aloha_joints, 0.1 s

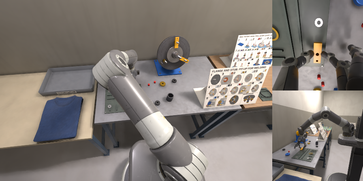R joints -48 60 -45 87 31 63 -34, 650 197 904, 1 0 -100, 100 8 0, 21, tips 0 -24 175, 30 103 172, 0 20 177, -30 106 171. Torso joints 834. Base. Head 0 54. Camera 14 157 1694, 59 0 -81, 0 -100 0
[-0.831, 1.043, -0.777, 1.514, 0.545, 1.099, -0.588, 0.14, 0.000, -0.024, 0.175, 0.030, 0.103, 0.172, 0.000, 0.020, 0.177, -0.030, 0.106, 0.171, 0.834, 0.000, 0.000, 0.000, -0.001, 0.940]

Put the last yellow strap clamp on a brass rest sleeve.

[-0.855, 0.988, -0.817, 1.583, 0.575, 1.062, -0.531, 0.04, 0.000, -0.015, 0.172, 0.030, 0.096, 0.176, 0.000, 0.007, 0.172, -0.030, 0.104, 0.172, 0.834, 0.000, 0.000, 0.000, -0.001, 0.940]
